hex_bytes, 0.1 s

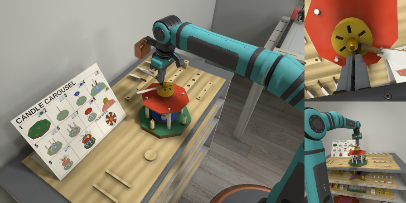R 39 604 755, -7 100 4, -60 -1 -80, 3. Base. Camera 834, 0 70 72, 100 0 0

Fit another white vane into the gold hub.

7F580980C80D877815FFF800800800
